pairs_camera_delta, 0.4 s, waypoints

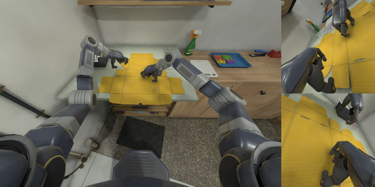R 57 -95 702, -1 60 80, -87 -39 28, 34, tips 16 13 109, 15 81 110, 6 44 75, -10 40 66, -21 39 60. L -139 -195 708, 11 47 88, -92 38 -9, 34, tips 15 -13 110, 15 -81 110, 6 -43 74, -10 -40 66, -21 -39 60. Base. Camera 506, 0 -60 -80

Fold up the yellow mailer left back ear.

R: position x=+1 y=+7 z=+7 rotation rx=-0.5 ry=+0.3 rz=-0.1 grip=+4 thumb thumb_x=+3 thumb_y=-2 thumb_z=+2 index index_x=-1 index_y=+3 index_z=+2 middle middle_x=+0 middle_y=+0 middle_z=+0 ring ring_x=+0 ring_y=+0 ring_z=+0 little little_x=+0 little_y=+0 little_z=+0 | L: position x=-28 y=+25 z=+35 rotation rx=+1.3 ry=-0.8 rz=+3.4 thumb thumb_x=+0 thumb_y=+0 thumb_z=+0 index index_x=+0 index_y=+0 index_z=+0 middle middle_x=+0 middle_y=+0 middle_z=+0 ring ring_x=+0 ring_y=+0 ring_z=+0 little little_x=+0 little_y=+0 little_z=+0 | base forward=+0 left=+0 turn_left=+0.0
